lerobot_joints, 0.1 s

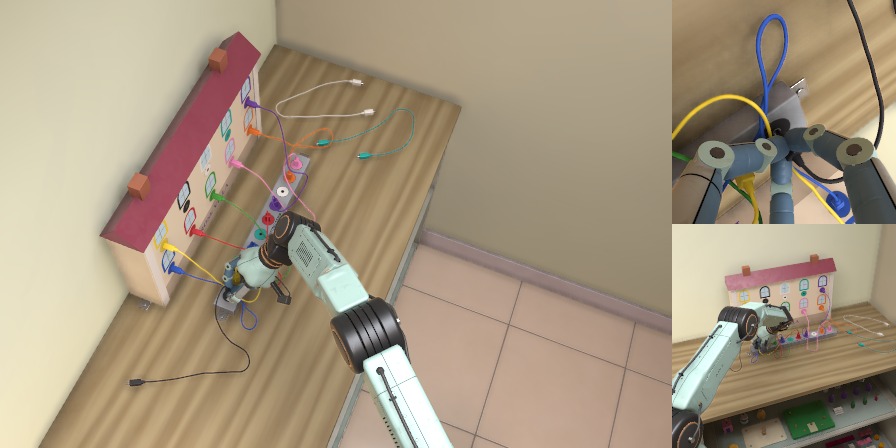R joints 43 66 53 49 58 -105, 588 -376 851, 48 34 -81, 67 45 59, 2, tips 0 -4 142, 11 3 144, -11 4 144. Torso joints 288. Base. Camera 181 233 2420, 14 -47 -87, -93 -36 4
{"j1.pos": 42.9, "j2.pos": 66.1, "j3.pos": 53.2, "j4.pos": 49.1, "j5.pos": 58.0, "j6.pos": -104.7, "grip.pos": 1, "thumb_x.pos": 0.0, "thumb_y.pos": -3.9, "thumb_z.pos": 142.3, "index_x.pos": 10.6, "index_y.pos": 3.2, "index_z.pos": 144.4, "middle_x.pos": -10.8, "middle_y.pos": 3.6, "middle_z.pos": 144.3, "t1.pos": 288.0, "forward.pos": 0.0, "left.pos": 0.0, "turn_left.pos": 0.0}

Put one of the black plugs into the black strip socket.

{"j1.pos": 42.8, "j2.pos": 66.9, "j3.pos": 52.7, "j4.pos": 49.2, "j5.pos": 57.8, "j6.pos": -104.7, "grip.pos": 17, "thumb_x.pos": 0.0, "thumb_y.pos": 14.5, "thumb_z.pos": 129.2, "index_x.pos": -20.5, "index_y.pos": -11.6, "index_z.pos": 118.4, "middle_x.pos": 20.2, "middle_y.pos": -11.4, "middle_z.pos": 118.3, "t1.pos": 287.8, "forward.pos": -0.1, "left.pos": 0.0, "turn_left.pos": 0.0}
